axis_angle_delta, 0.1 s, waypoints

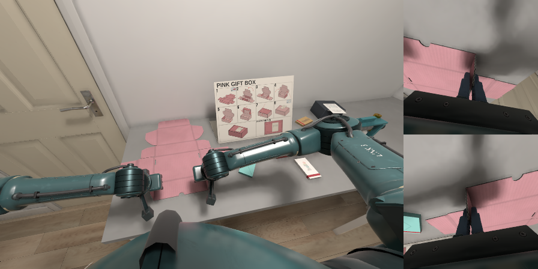R 411 -97 42, 41 0 -91, 0 100 0, 5. L 409 116 43, 43 -1 -90, 0 100 -1, 7. Base. Head -11 43. Camera 110 -16 554, 72 -14 -68, -20 -98 0

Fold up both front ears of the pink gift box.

right position: 0.0 0.1 0.0; rotation: 0.95 0.17 0.27 0.9; gripper: 0.0
left position: 0.0 0.0 0.0; rotation: 0.97 0.13 -0.21 0.4; gripper: 0.0
base: -0.1 0.0 0.0
head: 0.2 -0.1
